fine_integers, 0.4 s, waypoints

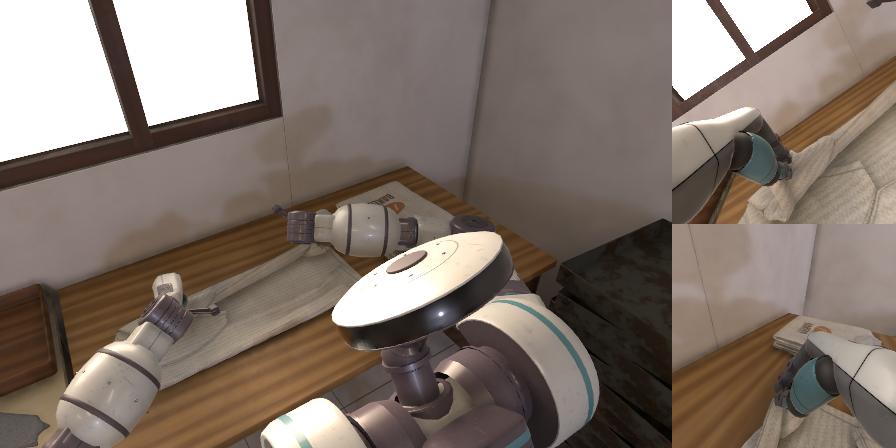R 893 -215 57, 48 0 -88, 23 -97 12, 0, tips 21 44 154, 31 61 154, 6 61 153. L 788 244 94, 43 -5 -90, -90 10 -43, 0, tips 22 -50 154, 30 -65 156, 8 -61 155. Base. Camera -186 318 962, 71 -40 -58, -52 -86 -3
89275,-21486,5745,29574,3926,7566,0,2122,4443,15361,3123,6050,15432,645,6099,15348,78791,24436,9351,-18702,20944,-4694,0,2151,-4965,15427,2963,-6539,15565,759,-6112,15461,0,0,0

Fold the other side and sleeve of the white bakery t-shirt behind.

87723,-21549,4592,28965,4383,8811,0,2538,7933,13879,2771,3887,14373,667,5251,14840,76243,24425,6283,-18054,21006,-5346,44,2553,-8640,13764,2886,-4036,14373,667,-4991,14796,-2,-1,0
